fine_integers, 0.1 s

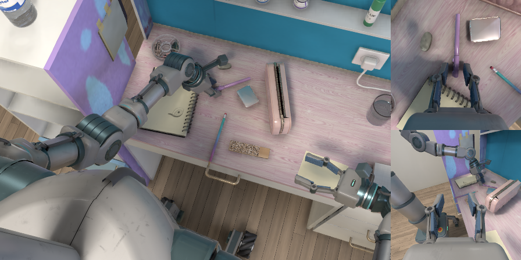R 356 -259 220, 8 98 -16, 98 -11 -17, 53. L 560 70 26, 28 -31 -91, -74 -67 0, 34. Base. Camera 44 -191 1232, 28 20 -94, 39 -92 -8
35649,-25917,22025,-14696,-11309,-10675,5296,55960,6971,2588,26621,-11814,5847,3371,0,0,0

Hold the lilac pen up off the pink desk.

37623,-23565,21210,-14995,-13016,-10528,3745,56168,6764,2026,26596,-11785,5885,3371,2,9,-5
